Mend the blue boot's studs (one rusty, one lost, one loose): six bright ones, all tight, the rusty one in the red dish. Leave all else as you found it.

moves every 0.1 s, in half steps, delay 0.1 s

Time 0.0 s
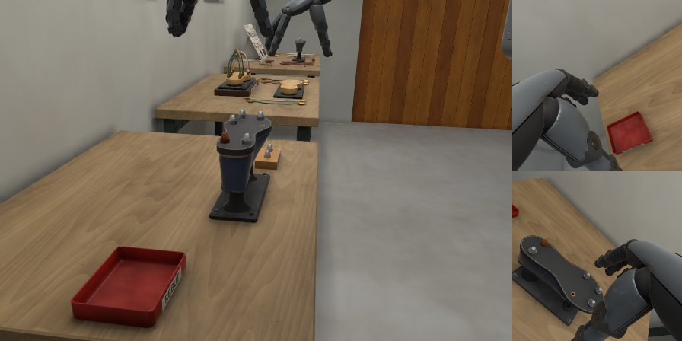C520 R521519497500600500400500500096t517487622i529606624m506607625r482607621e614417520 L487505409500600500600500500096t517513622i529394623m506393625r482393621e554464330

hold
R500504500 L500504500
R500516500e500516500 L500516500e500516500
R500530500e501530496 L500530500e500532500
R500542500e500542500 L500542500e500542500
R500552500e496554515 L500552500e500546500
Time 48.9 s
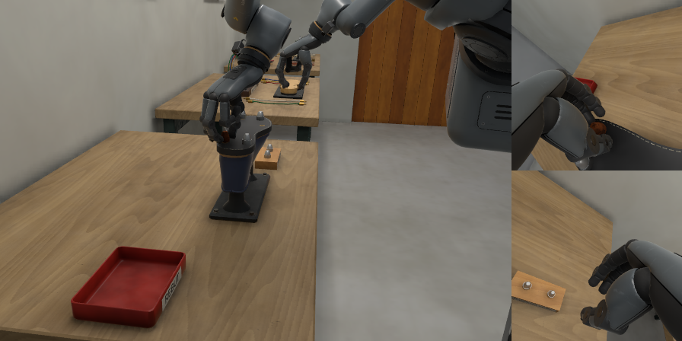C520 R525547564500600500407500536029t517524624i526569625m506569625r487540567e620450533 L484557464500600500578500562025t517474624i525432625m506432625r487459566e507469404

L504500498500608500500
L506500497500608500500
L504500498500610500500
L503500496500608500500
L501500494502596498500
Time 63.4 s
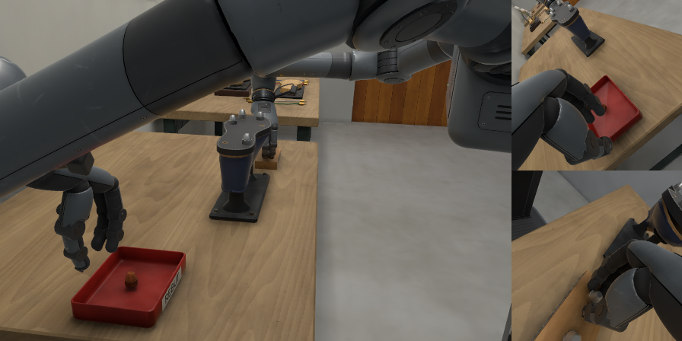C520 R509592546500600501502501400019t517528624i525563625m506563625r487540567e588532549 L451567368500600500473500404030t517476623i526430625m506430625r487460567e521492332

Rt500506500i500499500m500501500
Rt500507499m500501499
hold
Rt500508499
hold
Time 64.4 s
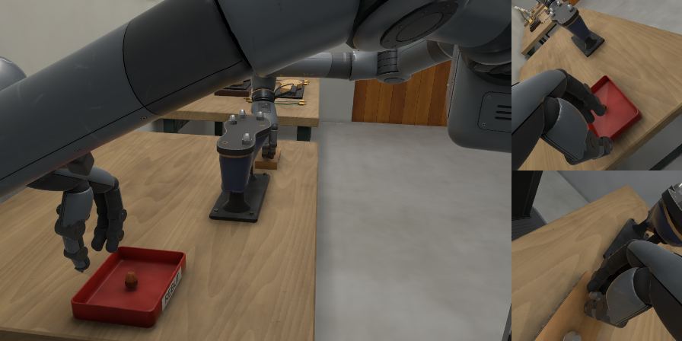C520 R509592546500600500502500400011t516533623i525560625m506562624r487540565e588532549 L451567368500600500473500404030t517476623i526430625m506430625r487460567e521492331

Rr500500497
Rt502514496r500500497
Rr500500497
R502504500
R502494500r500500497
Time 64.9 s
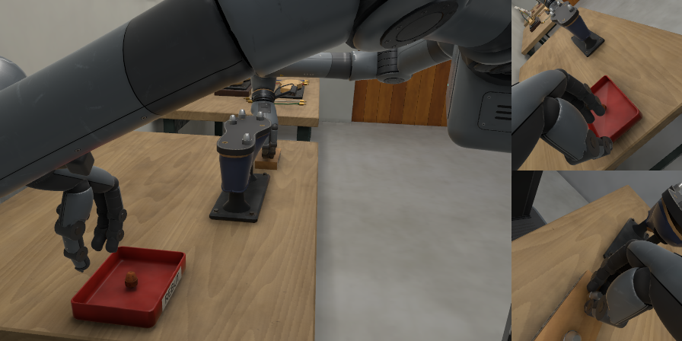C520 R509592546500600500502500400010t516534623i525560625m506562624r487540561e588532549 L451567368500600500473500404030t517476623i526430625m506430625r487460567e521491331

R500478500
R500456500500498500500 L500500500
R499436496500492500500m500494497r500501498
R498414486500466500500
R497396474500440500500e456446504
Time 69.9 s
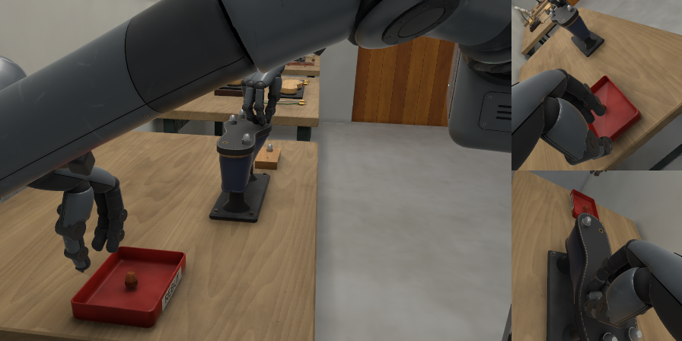C520 R504558500500600500433500425010t516534623i525560625m506561624r486543556e589466548 L451567367500600500473500404030t517476623i526430625m506430625r487460567e521491332

R494504501500516500500
R494504501500516500500
R492504501500518500500
R492506501500518500500
R494506503500516502500
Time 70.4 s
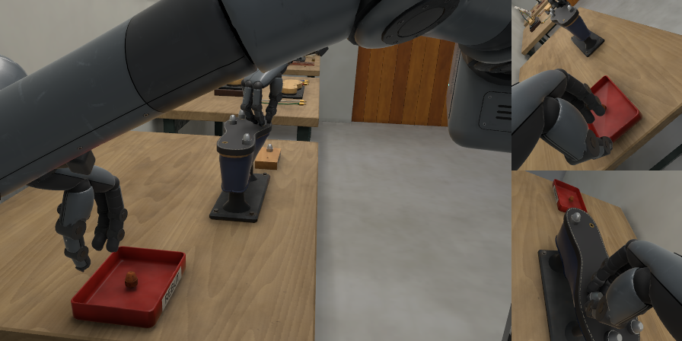C520 R504558500500600500422500437010t516533623i525559624m506561624r486543556e588459543 L451567368500600500473500404030t517476623i526430625m506430625r487460567e521491332

R493504507500516500500e491474477
R493504505500518500500e504502503
R494506501500516500500e513524525
R496506501498518500500
R496504502498534500500e536578558
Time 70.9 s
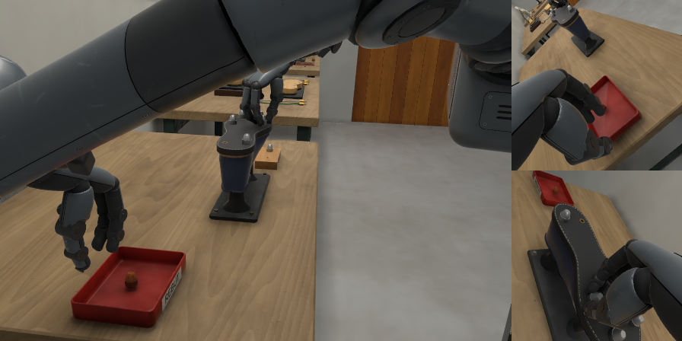C520 R504558499500600500414500449010t515533623i525558624m506561623r486543556e588455541 L451567367500600500473500404030t517476623i526430625m506430625r487460567e521491332

R494504503500556500500e536594560
R495502505500568500500e520582544
R495502507500580500500
R493504505500600500500
R493504505500612500500
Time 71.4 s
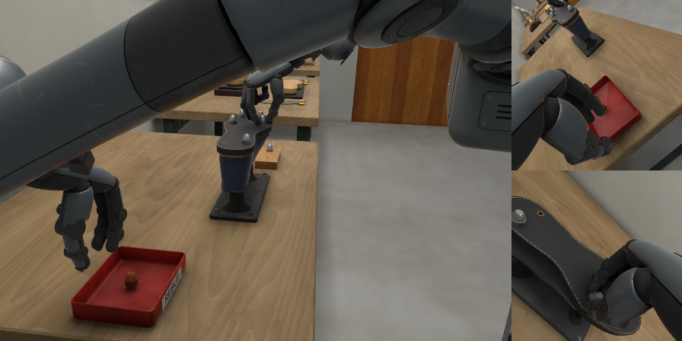C520 R503558499501600500400501506010t515533623i525559624m506561624r486543556e593473552 L451567367500600500473500404030t517476623i526430625m506430625r487460567e521491332

R495504505500614500500e411494463
R495504505502614500500
R495502505502616500500e402496442
R497504504502616498500
R499504504502614498500t504515496i500496499m500496499e421500435
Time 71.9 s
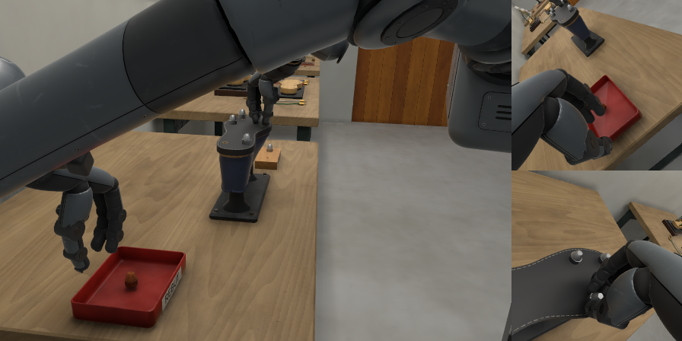C520 R502557499499600499458501591010t514533623i525558624m506562624r486543556e570473542 L451567367500600500473500404030t517476623i526430625m506430625r487460567e521491332

R500504502502588498500
R500502502502544498500
Ri500494498m500494498
hold
hold
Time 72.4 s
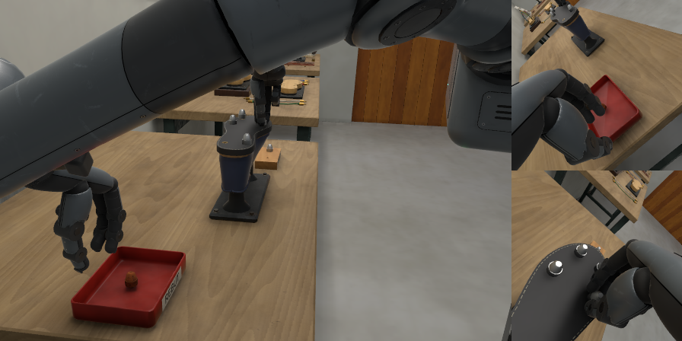C520 R502557500500600500508500600010t515534623i525559625m506562624r486543556e559473532 L451567367500600500473500404030t517476623i526430625m506430625r487460567e521491332

R500498502
R500494502
R500494502t503512496i500495498m500495498
Rt503511497
Rt503512496
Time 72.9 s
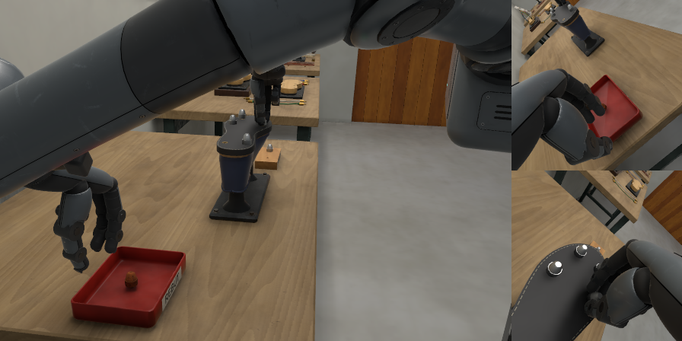C520 R502557500500600500508500600010t516534623i525559625m506562624r486543556e559473532 L451568368500600500473500404030t517476623i526430625m506430625r487460567e521491332

Rt503514496i500494498
Rt502511497i500495499
R502504502t500502500i500500501m500499500
R502508502500492500500t499497500i500503500m500501500
R502506502500452500500t499497500i500504500m500502500e522492517
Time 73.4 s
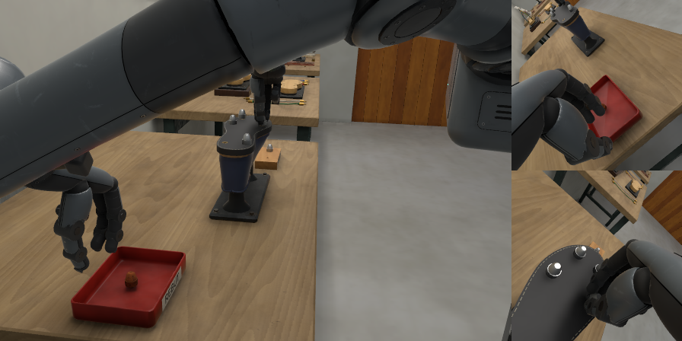C520 R502556500499600500507500600008t517535623i524558624m506561624r486543556e559473533 L451567367500600500473500404030t517476623i526430625m506430625r487460567e521491332

R502506502500410500500t499496500i500504500m500503500
R502504502500392500500t499496500i500504500m500504500e571492553
R504504501498388500500t500493500i501507500m500506500r500499502
R506502501498386502500t500494500m500504500r500499505e596504556
R504502501500392502500t500495500r500499505
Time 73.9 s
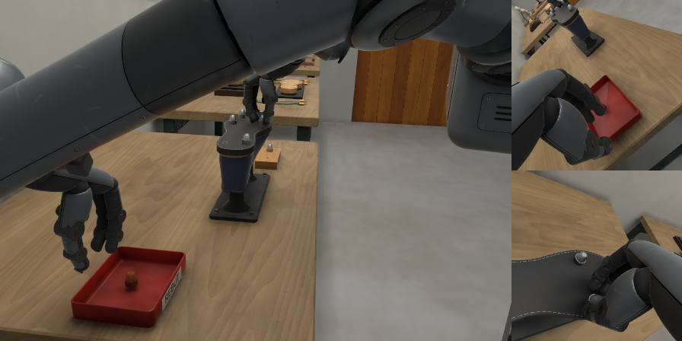C520 R502557500501600500429501570022t516528623i525565624m506567624r486543557e573471543 L451567367500600500473500404030t517476623i526430625m506430625r487460567e521491332

R504506498500432502500t500498500r500499505
R502514498498476502500t501500500r500499505
R498510496498494500500r500499505 L500502498
Ri500501501m500500501r500499504
Rt500501500
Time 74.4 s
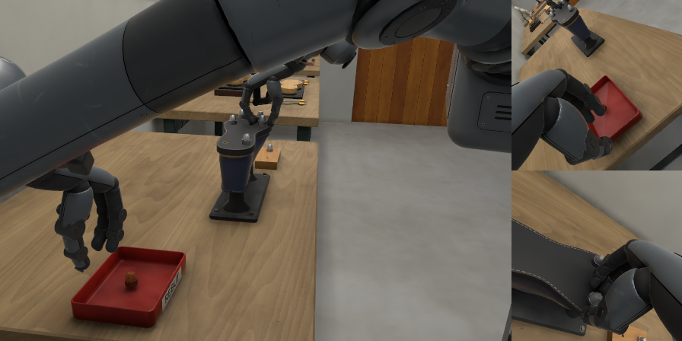C520 R502558500500600500407500536026t517525623i525566624m506568624r487541565e585473550 L451567368500600500473500404030t517476623i526430625m506430625r487460567e521491332

R502506500i500502501 L500500500
R502506500500492500500
R504502498500452498500i500503501
R508496497500414498500e556494513 L498500502
R508496501500412500500e547486506
R504498501500426500500e522480497
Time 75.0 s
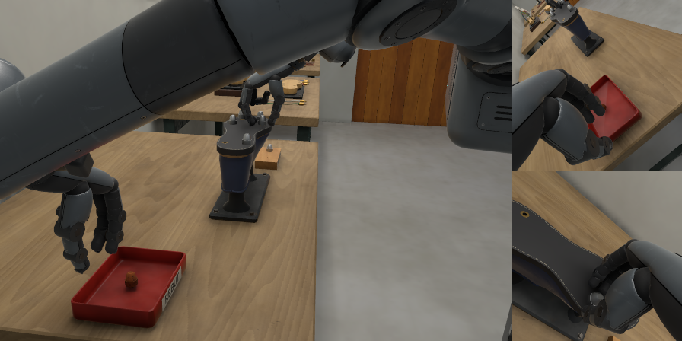C520 R503558499501600500400501503026t517526623i526569625m506568625r487540567e592473552 L451568367500600500473500404030t517476623i526430625m506430625r487460567e521491332

R500500500498432500500i500499499e498460482
R498498500498440500500e487452475
R498498502500450502500e486474484
R500500502502454502500e490508501
R502500502502454500500e494538517
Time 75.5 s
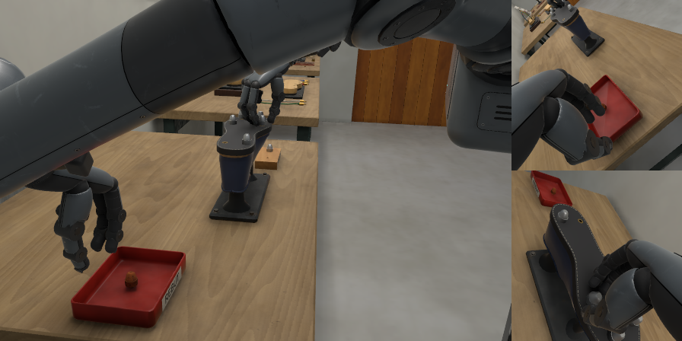C520 R503558500500600500416500445026t517526623i525568624m506568625r487540567e593465548 L451568367500600500473500404030t517476623i526430625m506430625r487460567e521491332

R502500502500454498500e493552521
R502500502500446498500
R500500502500430500500
R500498500498418500500
R500500500498406500500
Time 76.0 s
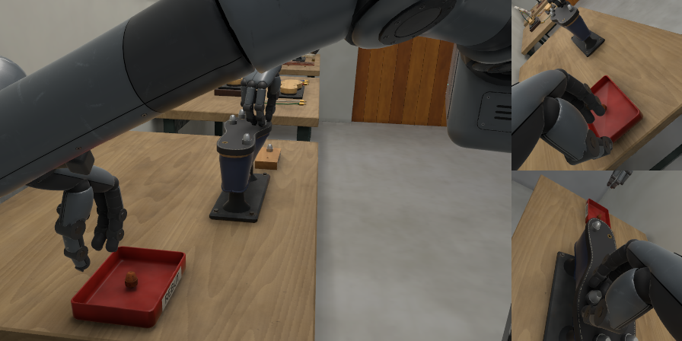C520 R504558500500600501454501411026t517526623i525568624m506568625r487540567e589477552 L451567368500600500473500404030t517476623i526430625m506430625r487460567e521491332

R498500502500394500500e418538476
R498500502500388500500
R496500501500386502500e412526455
R498502500502386502500
R498502500502388502500e428506445
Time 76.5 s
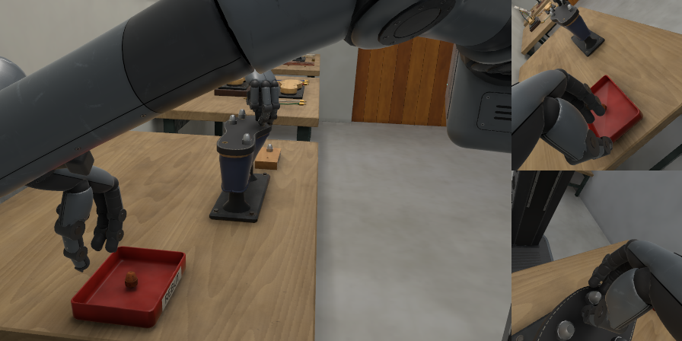C520 R503557501499600499548499413026t517526623i525568624m506568625r487540567e569487545 L451568368500600500473500404030t517476623i526430625m506430625r487460567e521491332

R498502500504388501500e434496442
R496500501504386501500
R498500500504386501500e465494460
R500502500504390501500
R500504500504426501500
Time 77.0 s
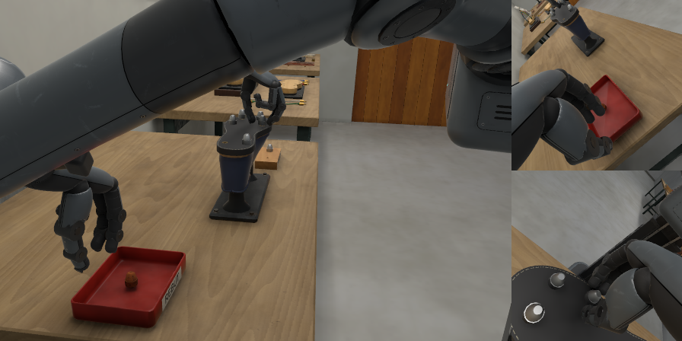C520 R502557500500600498600500500026t517526623i525568624m506568625r487540567e554488532 L451568368500600500473500404030t517476623i526430625m506430625r487460567e521491332

R498506502502470502500t500501500i500499500m500498499
Rt500504500i500496500m500494500
hold
Rt500504500i500496500m500495500
Rt500504500i500496500m500499500
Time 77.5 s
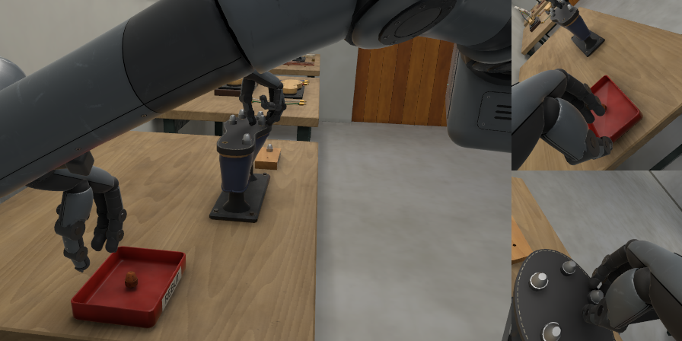C520 R502558500500600499594500533020t517528623i525566624m506564625r487540567e553488531 L451567368500600500473500404030t517476623i526430625m506430625r487460567e521491332

Rt500504500i500496500
Rt500504500i500496500
R500502500t500505500i500500501
Rt500505500i500501500
Rt500502499i500498499m500498499
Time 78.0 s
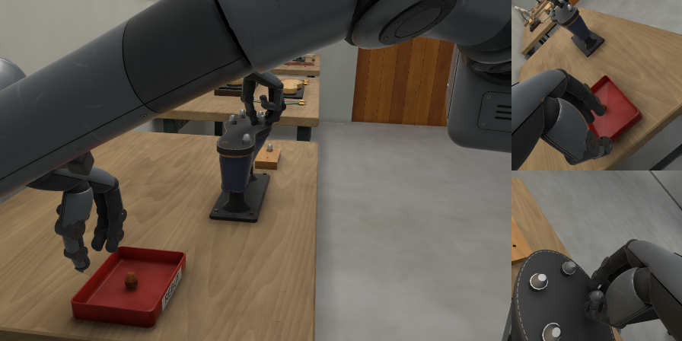C520 R502558500500600500594500533013t517532624i525562625m506563625r487540567e553488531 L451567368500600500473500404030t517476623i526430625m506430625r487460567e521491332

Rt501507497i500495498m500495498r500500498
Rt501513495i499491497m500491496r500500497
R500502500500502500500t502516494i499490497m500491496
R500502500500538500500m500492497r500500497e502498502
R502502502500582500500t502515495i499492498r500500497
R502500502500606498500e521504526
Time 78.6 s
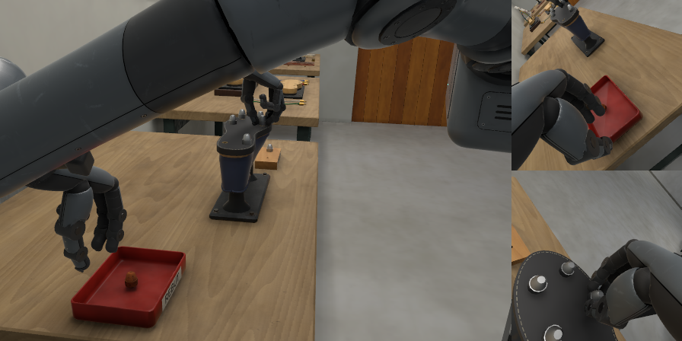C520 R502558500500600500598500522010t517534623i525560624m506562624r487540564e553488531 L451568368500600500473500404030t517476623i526430625m506430625r487460567e521491332

R502500502500612498500r500500497
R502500500500614498500e548494544
R502500500500614500500
R502500498500612500500r500501497e571482551
R502500498498612500500
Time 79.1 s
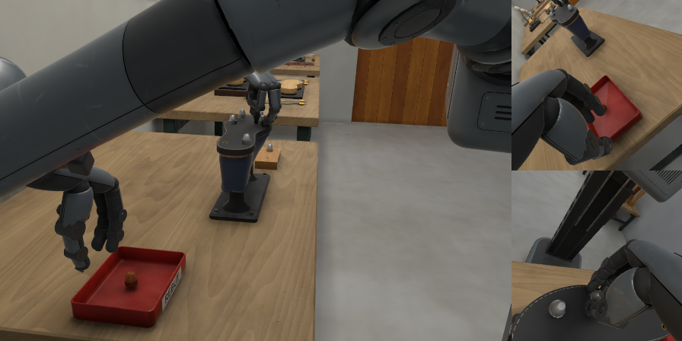C520 R503558501500600501568501427010t516534623i525560624m506562624r487540560e563487541 L451568368500600500473500404030t517476623i526430625m506430625r487460567e521491332

R500500498498612500500e584470542
R500502498500612500500
R499502496500604500500r500501499e573460519 L499500496
R498502498500594500500 L500502498
R498502498498582500500 L498502500
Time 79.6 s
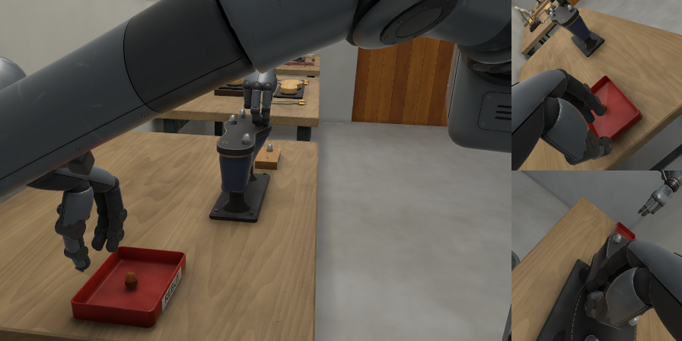C520 R504558500500600501471501404010t516534623i525560624m506561624r487542557e585478551 L451567368500600500473500404030t517476623i526430625m506430625r487460567e521491332

R498502498498566502500e529456492
R498502498500552500500 L498500502
R498502500500548500500
R498502500500548500500e512490496
R498504498500550500500
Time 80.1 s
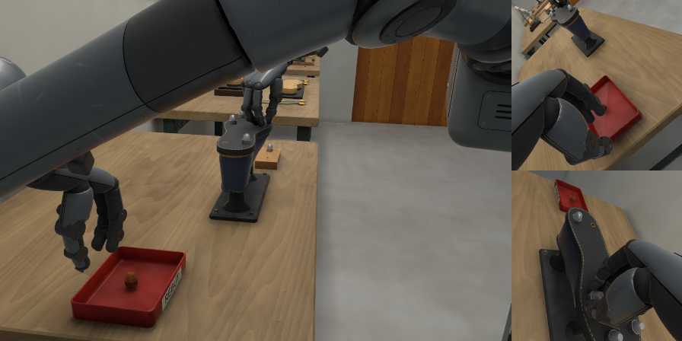C520 R504558500500600500421500438010t516534623i525560624m506561624r486542556e592467549 L451568368500600500473500404030t517476623i526430625m506430625r487460567e521491332

R498504500500556500500
R498502500500564500500
R498502500500568500500
R498502500500584500500e467516498
R498502500502604498500
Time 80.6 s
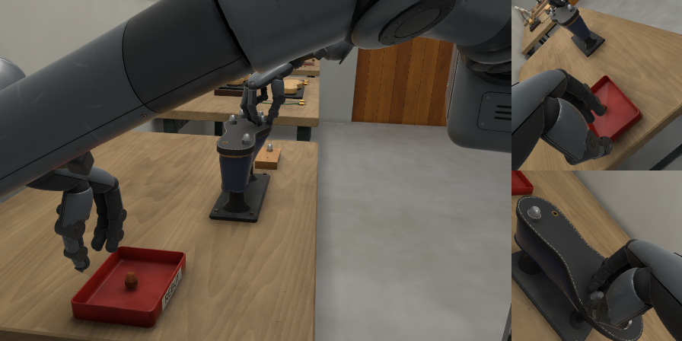C520 R504558499500600500401500488010t515534623i525559624m506561624r486542556e594473552 L451568368500600500473500404030t517476623i526430625m506430625r487460567e521491332

R496502501502612498500
R496502501502614498500e402494456
R498502500502614498500
R498502500502614498500e406498439
R498502502502616498500t504516495r500501500
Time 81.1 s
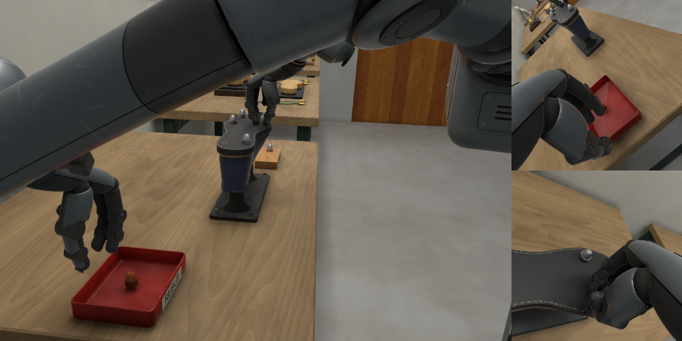C520 R503558499499600499437500578010t516534623i525559624m506561624r486542556e573473544 L451568368500600500473500404030t517476623i526430625m506430625r487460567e521491332

R500502502501610496500t503513496i500495498m500494497
R500500500501570496500t501505499i500498499m500498499r500501500
R502498498499526496500t499500500i500501500m500501500r500499500
R502496500500506498500t500498500i500501500m500501500r500499500
Rt500498500i500501500m500501500
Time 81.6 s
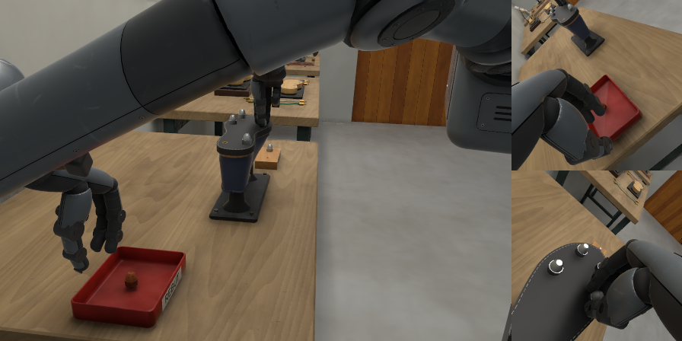C520 R502558500499600500507500600012t515533623i525560624m506563625r486543556e559475534 L451568368500600500473500404030t517476623i526430625m506430625r487460567e521491332

Rt501498500i500502500m500502500
Rt501495500i501506500m500505500r500500501
Ri501507500r500499505
Rm500503500r500500506
R502500500500494500500i500502500r500499505
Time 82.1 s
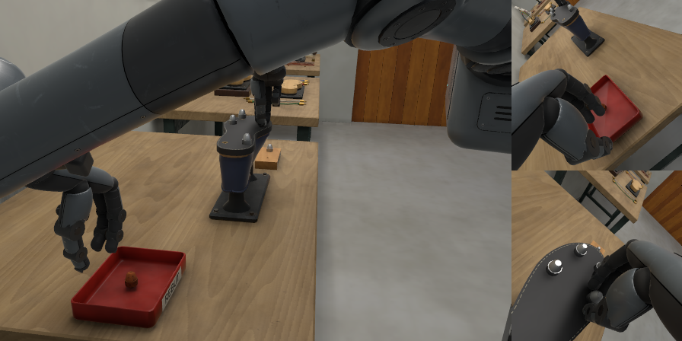C520 R502557499500600500507500600022t516528623i525566624m506567625r487542558e559475534 L451568368500600500473500404030t517476623i526430625m506430625r487460567e521491332

R502500500500458500500r500499505e522486515
R502498500500414502500r500499504
R504496499498392502500t501499500r500499504
R506500499498388500500e584496558
R504502501500386502500
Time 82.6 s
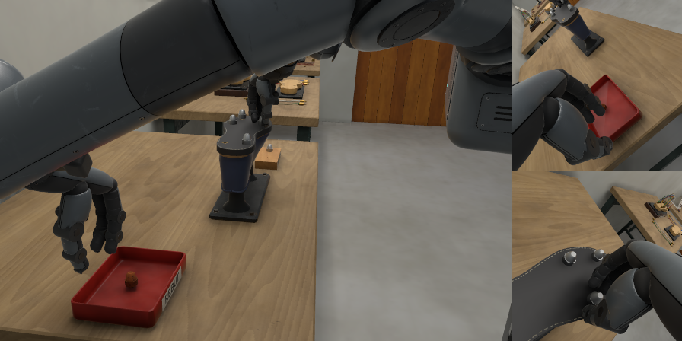C520 R502557499500600500455500589025t516526623i525568624m506568625r487540566e568473541 L451568367500600501473501404030t517476623i526430625m506430625r487460567e521491332

R502500500500386502500e599506550
R502500500500388502500
R502498502498390502500
R502500504498404502500e556490511
R501500504498424500500
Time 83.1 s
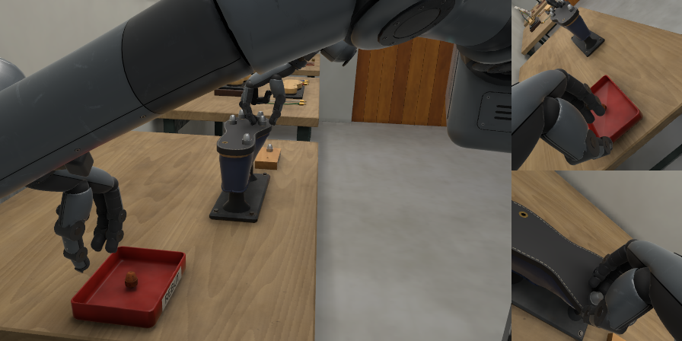C520 R504558499501600501400501505026t517526623i525568624m506568625r487540567e592475552 L451568368500600500473500404030t517476623i526430625m506430625r487460567e521491332

R500500502498434500500e504462485
R500500500498440500500
R498498502500448502500e484470482
R498498502502452502500e488504500
R500500502500454500500e492534513
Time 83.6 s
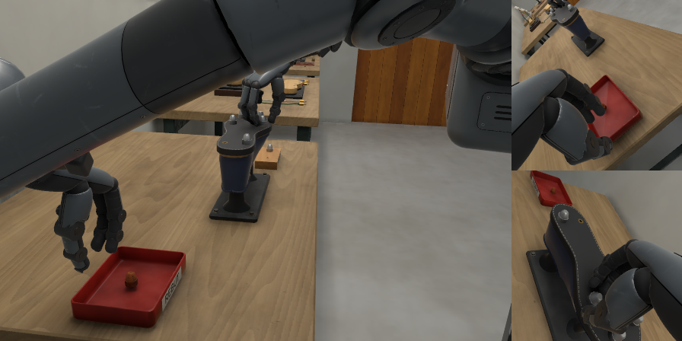C520 R503558500500600500416500445026t517526623i525568624m506568625r487540567e593466549 L451568368500600500473500404030t517476623i526430625m506430625r487460567e521491332

R502500502500454498500e494548519
R502500502500444500500e486556518
R500500502500426500500
R500500502500412500500
R498500500500400500500
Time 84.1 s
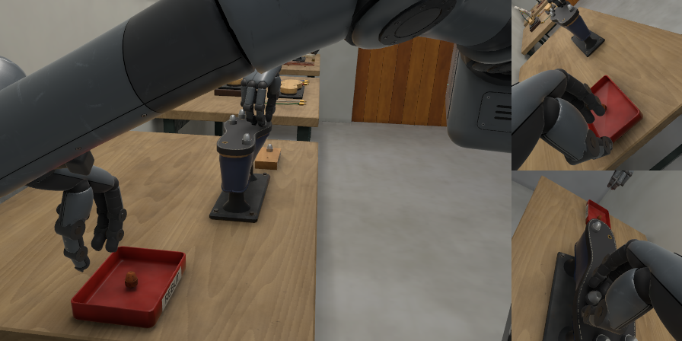C520 R504558500500600501455500411026t517526623i525568624m506568625r487540567e589478553 L451567368500600500473500404030t517476623i526430625m506430625r487460567e521491332

R498500500500390500500e414536473
R498500502500386500500
R498500502500386500500e411526453
R498502500502388500500
R498500500502386502500e426504443
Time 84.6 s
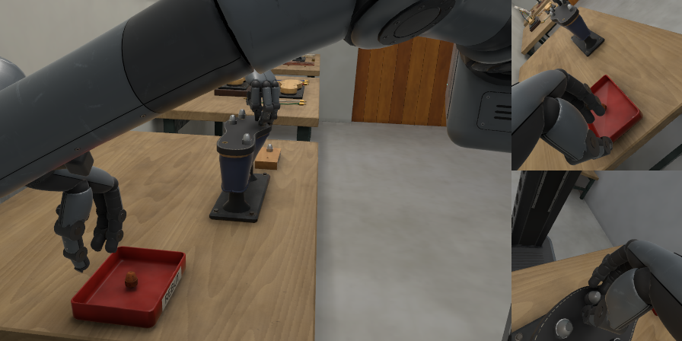C520 R503557500500600499552499415026t517526623i525568624m506568625r487540567e568488545 L451568368500600500473500404030t517476623i526430625m506430625r487460567e521491332

R498502500502386502500e438494443
R498500500504388501500
R498502500504388501500e467494462
R498500500504394503500e478468467
R498502502504434501500
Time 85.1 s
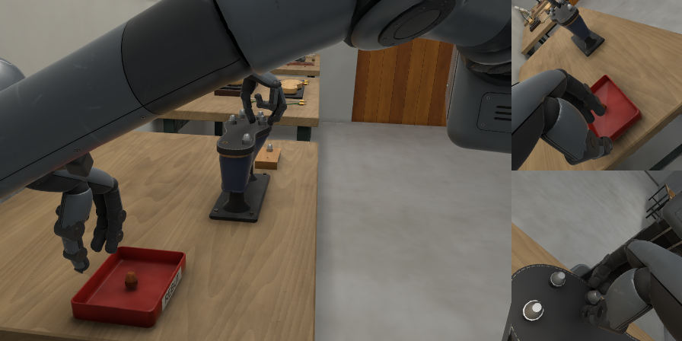C520 R502557500500600498600500504026t517526623i525568624m506568625r487540567e554489532 L451568368500600500473500404030t517476623i526430625m506430625r487460567e521491332

R500504502504476501500t500502500i500498500m500497500
R500506502t500504500i500496500m500495500
Rm500495500
R500502502500500500500t500504500i500496500m500495500
R500502500t500504500i500496500m500495500
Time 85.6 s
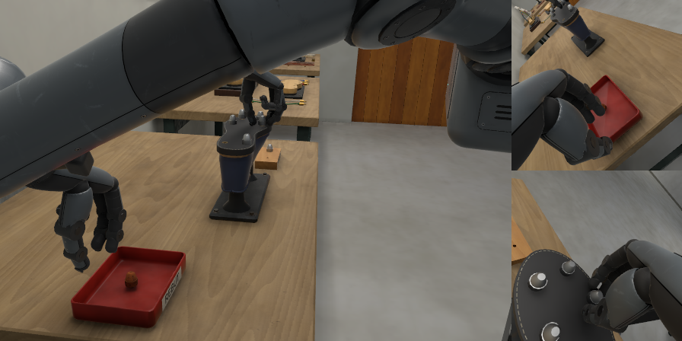C520 R502558500500600500594500533020t517528623i525565624m506564625r487540567e552486530 L451568368500600500473500404030t517476623i526430625m506430625r487460567e521491332

Ri500496500m500495500
Rt500504500i500496500m500500499
Rt500504500i500501500m500501499
Rt500502500i500499500m500497499
Rt501508497i500496498m500493498r500500498
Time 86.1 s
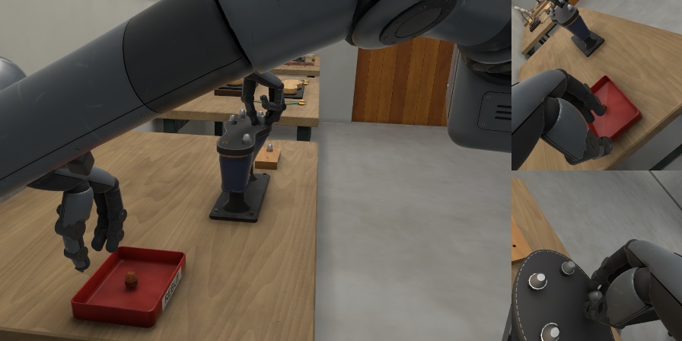C520 R502558500500600500594500533014t517532624i525562625m506562624r487540567e552486530 L451568368500600500473500404030t517476623i526430625m506430625r487460567e521491332

Rt501513496i499491498m500490497r500500497
Rt501515495i499491497m500490496
R498502500500508500500r500500497
R498502502500548500500t502515495r500500497e502500504
R500502502500590500500
R500502502500610498500r500500497e524504527
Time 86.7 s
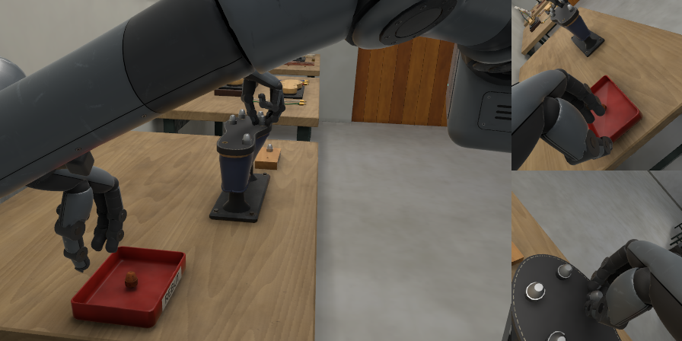C520 R502558500500600500600500509010t516533623i525560624m506560624r487540562e553486530 L451567368500600500473500404030t517476623i526430625m506430625r487460567e521491332

R502502502500614498500
R502502502500614498500e548494546
R502502502500614498500r500501497
R502502500500614498500e573480551
R502502500500614500500
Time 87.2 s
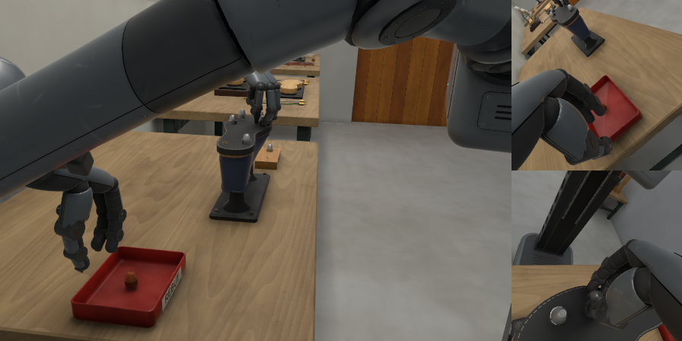C520 R503558500500600501557501418010t517533623i525561624m506560624r487541558e563485541 L451568368500600500473500404030t517476623i526430625m506430625r487460567e521491332

R502502500500614500500e588466541
R502502498498612500500r500501499
R502502498498604500500e573458517
R502504498498594500500
R502504498498576500500
